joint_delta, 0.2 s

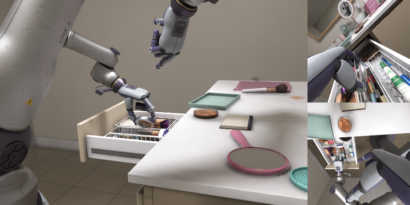R joints -6 19 83 25 69 112, 516 -136 396, 33 93 -16, -22 -9 -97, 71, tips 17 -12 136, 28 114 137, 5 36 99, -11 31 88. L joints -5 60 61 41 45 -100, 654 47 108, 17 -23 -96, -26 93 -27, 34, tips 16 -10 137, 26 -91 138, 5 -31 80, -11 -28 71. Camera -147 -676 427, 74 63 -23, 64 -77 -4

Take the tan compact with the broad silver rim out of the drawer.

R500500500500500501501t500500500i500500500m500500500r500500500 L496485503492508515485t501486499i499514499m500500500r500500500
